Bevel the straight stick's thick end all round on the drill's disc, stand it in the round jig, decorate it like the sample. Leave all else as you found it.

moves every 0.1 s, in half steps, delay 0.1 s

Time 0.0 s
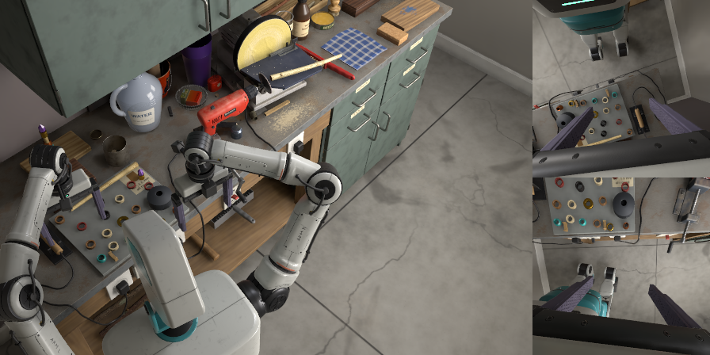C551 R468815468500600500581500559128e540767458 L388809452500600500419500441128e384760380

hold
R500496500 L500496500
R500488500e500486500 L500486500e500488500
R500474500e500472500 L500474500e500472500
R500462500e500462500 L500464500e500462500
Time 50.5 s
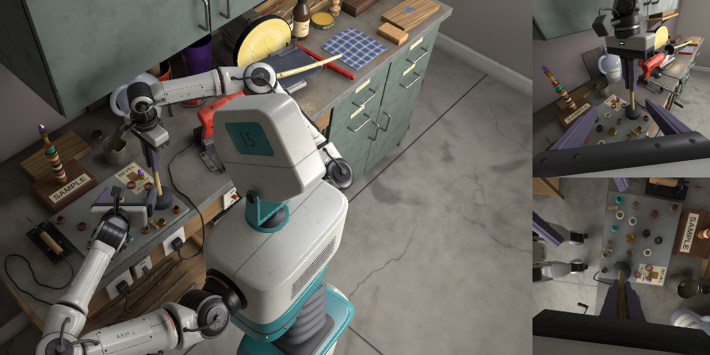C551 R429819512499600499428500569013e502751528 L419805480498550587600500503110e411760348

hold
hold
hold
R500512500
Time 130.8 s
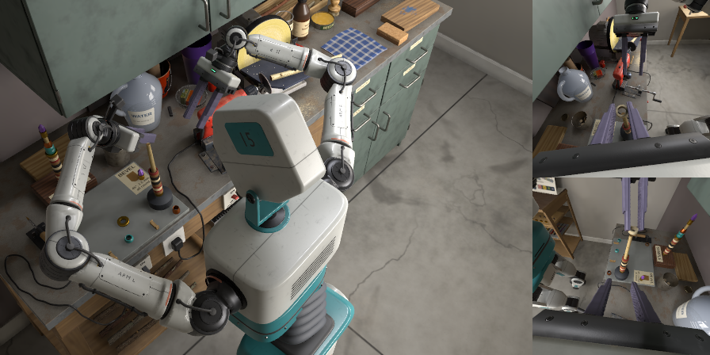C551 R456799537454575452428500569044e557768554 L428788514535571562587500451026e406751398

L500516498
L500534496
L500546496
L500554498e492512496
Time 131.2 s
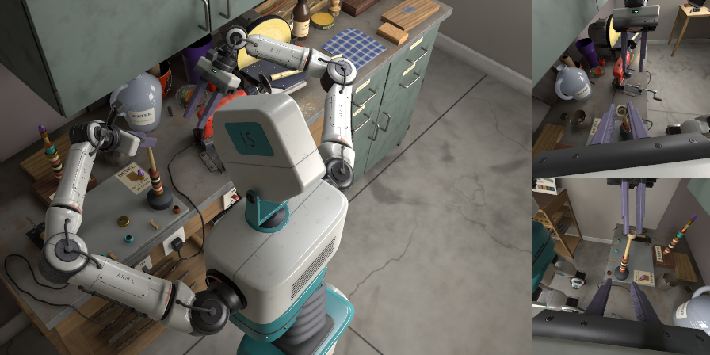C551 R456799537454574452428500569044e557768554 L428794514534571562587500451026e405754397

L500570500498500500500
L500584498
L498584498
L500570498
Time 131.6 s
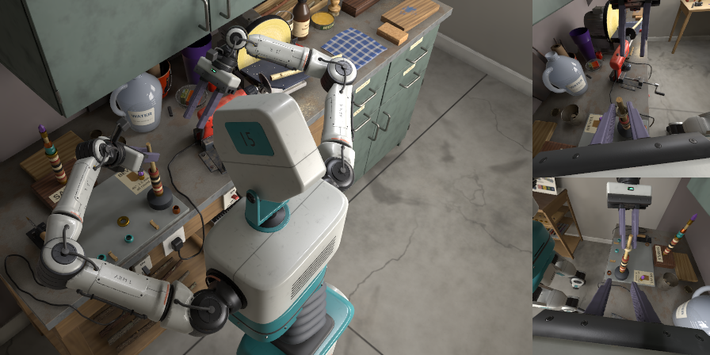C551 R456799537454574452428500569044e558768554 L428809513535571561587499451026e403757397

L502552498
L502536500500500500511
L500518500
hold
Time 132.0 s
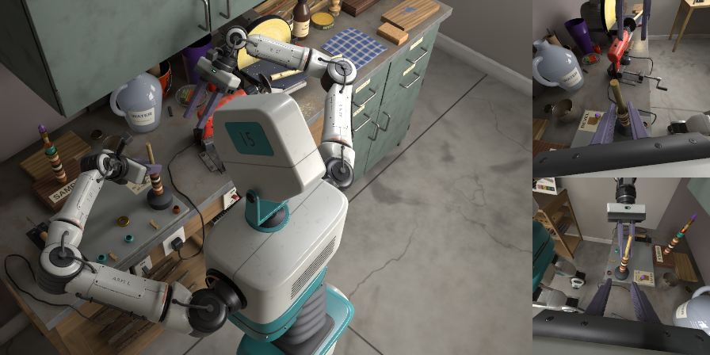C551 R456799537454574452428500569044e558768554 L428819513535571561587499451026e401762397

hold
L498498498
L490496484
L478494466
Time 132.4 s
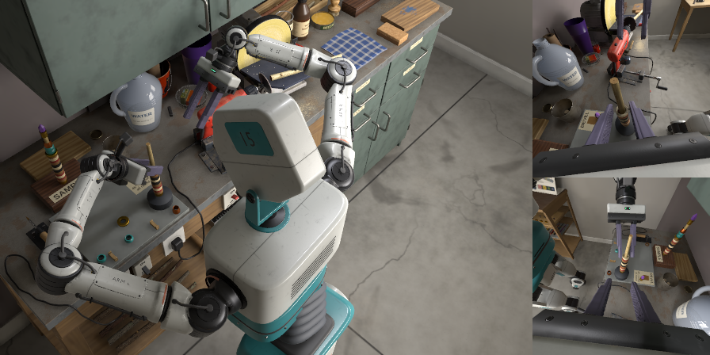C551 R456799537454574452428500569044e558768554 L428819513535571561587499451037e401763397

L465494450
L451500443500498500500e495508442
L430518457500496500500e494516456
L414534473500494500500
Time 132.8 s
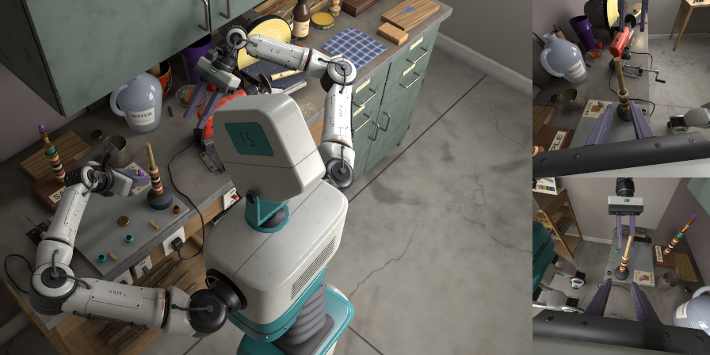C551 R456799537454574452428500569044e558768554 L419819502534571562588500452037e400764387

L406542483500494500500
L406544485498494500500
L404544483498492500500
L404542485500492500500
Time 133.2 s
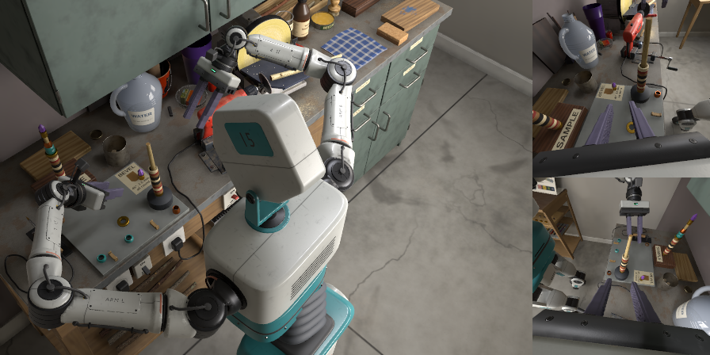C551 R456799537454574452428500569044e557768554 L398828498531571563590499456037e398772383

L404542485500492502500
L406544485500492502500
L406542485500492500500
L406542485500492500500
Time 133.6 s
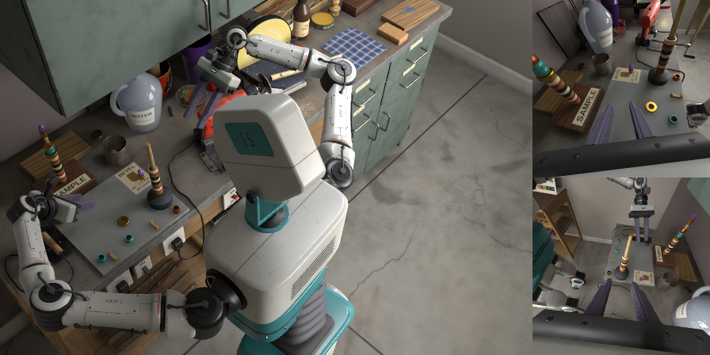C551 R456799537454575452428500569044e557768553 L377837494528571565592499462037e396780385

L414540487500492502500
L424536487500492502500
L444526491
L464518494
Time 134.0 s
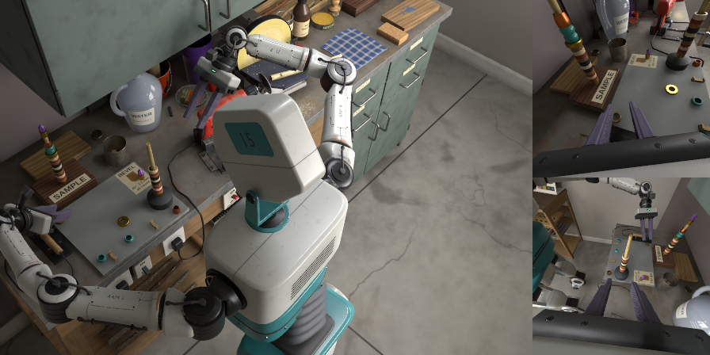C551 R456799537454575452428500569044e557768553 L360846491524571566594499466037e396787393

L480508498500498502500
L490502500
L496500500500498500500
hold
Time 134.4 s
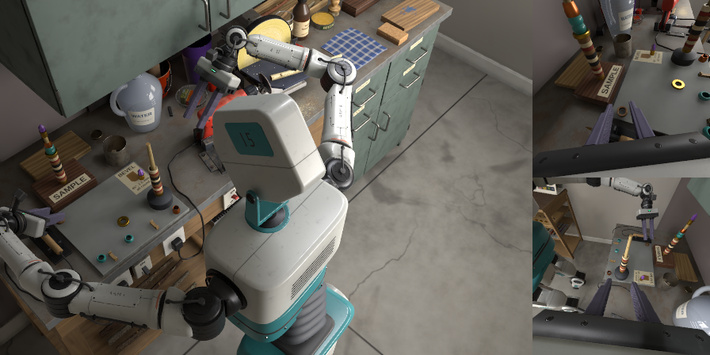C551 R456799537454575452428500569044e557768554 L356847491523571567594500467037e397790397

hold
L500518506
L502536514
L504542516
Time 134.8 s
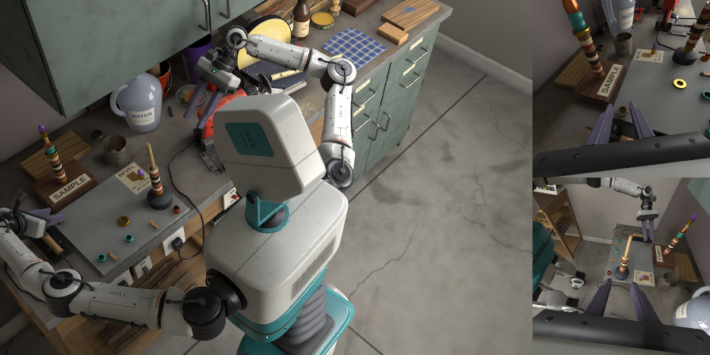C551 R456799537454574452428500569044e557768554 L356850491523571567595500467037e397790398

L504534514500500500463
L502520508
hold
hold
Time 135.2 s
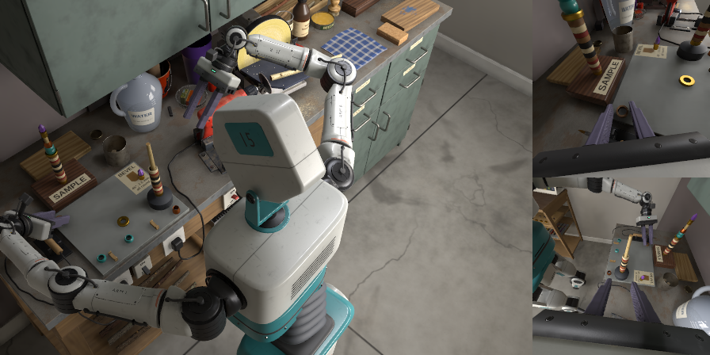C551 R456799537454575452428500569044e557768554 L357856494524571567594499467033e398795402

hold
hold
L500498500
L502482500
L508462502
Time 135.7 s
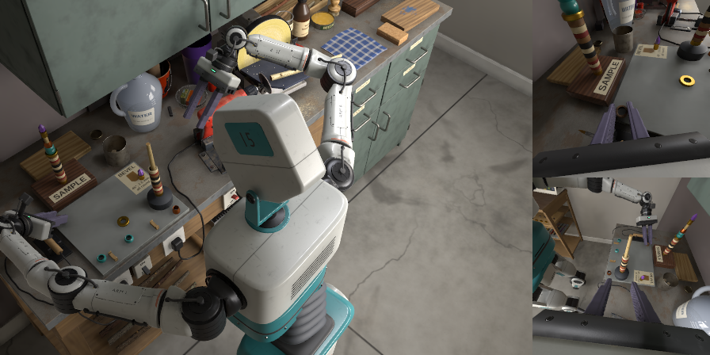C551 R456799537454574452428500569044e557768554 L357854494523571567594500467026e398794402

L526446506e490454468
L548436513e492446456
L564428517500500500500
L576420521
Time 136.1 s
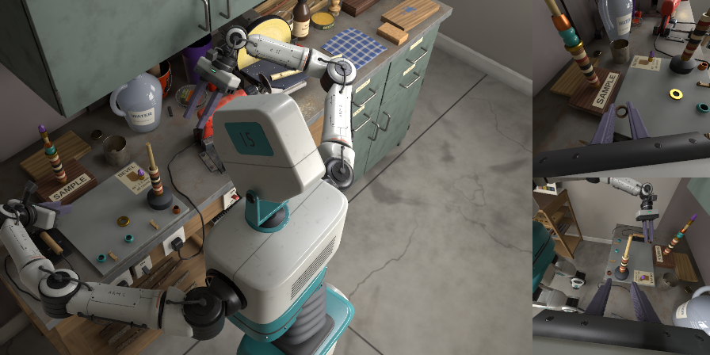C551 R456799537454574452428500569044e557768554 L364843496523571567595500468026e397786395

L582418523
L584418523
L582418523
L582418523e512444496
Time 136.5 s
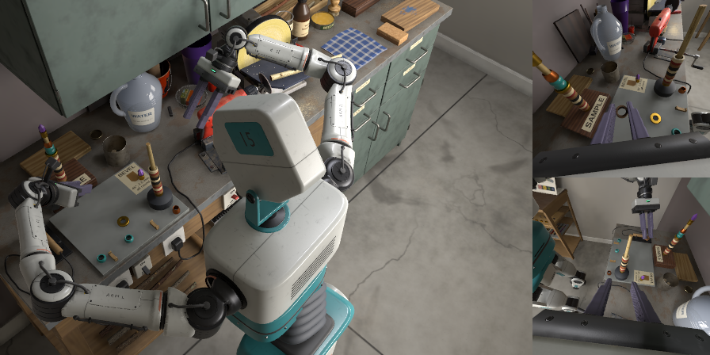C551 R456799537454574452428500569044e557768554 L384823502522571567595500468026e398771387

L584418523e516440500
L584418523
L582418523
L580418525
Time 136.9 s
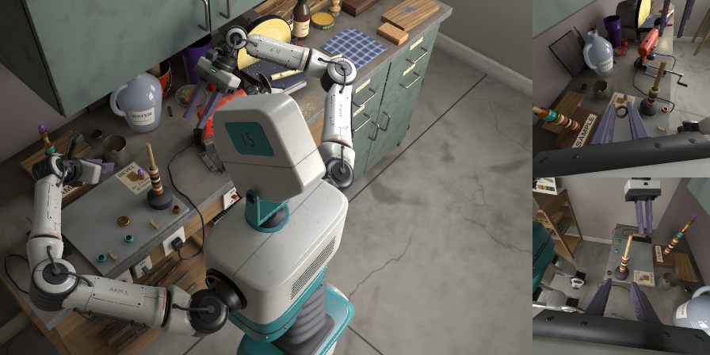C551 R456799537454574452428500569044e557768554 L402804507523571567595500468026e402759388

L580422523
L580428523
L576446521
L570468519e524462516
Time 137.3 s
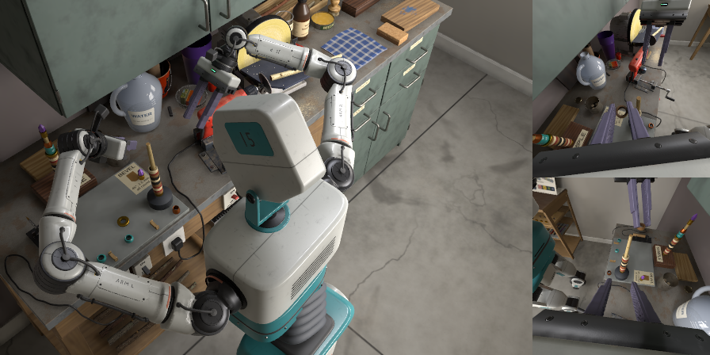C551 R456799537454574452428500569044e557768554 L419789512523571567595500468026e407749392

L554488515
L538500510
L518504506
hold
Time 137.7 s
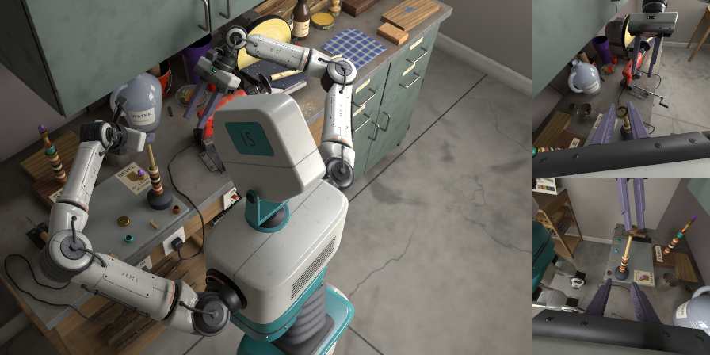C551 R456799537454575452428500569044e557768554 L428788514523571567595500468026e410745394

hold
hold
L502514498
L502530498
L500544498
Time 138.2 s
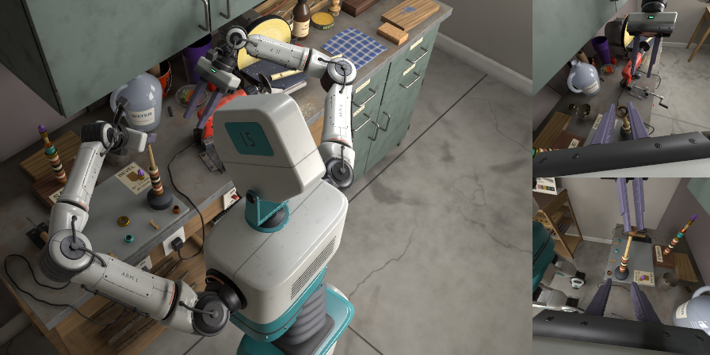C551 R456799537454574452428500569044e558768554 L428790514523571567595500467026e409746394

L498552498
L498564500
L500574500
L500574500
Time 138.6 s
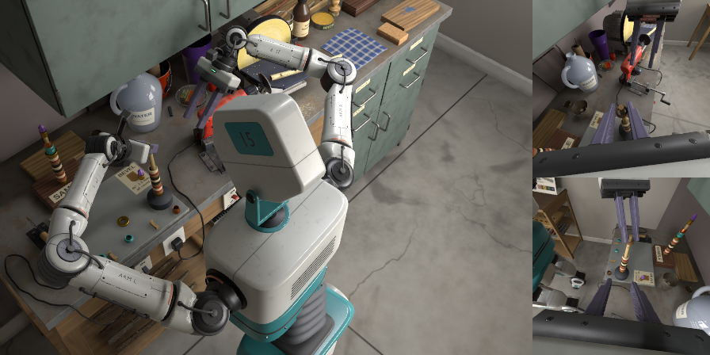C551 R456799537454574452428500569044e558768554 L428801514523571567595500467026e407749394

L500564500
L500548498
L500532498500502500512e498506504
L500516500e502498504
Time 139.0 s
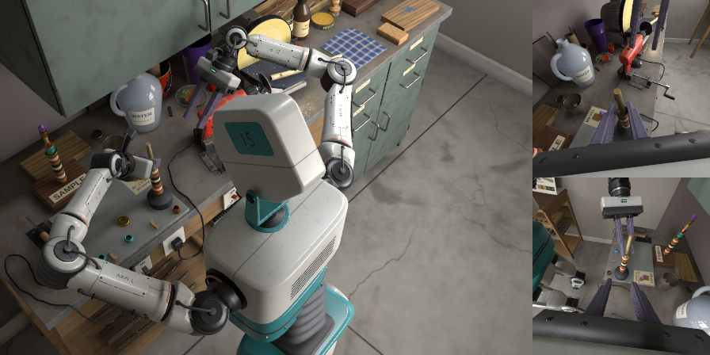C551 R456799537454575452428500569044e558768554 L428815514523571567595500467026e405753395

Le502498502
hold
hold
hold
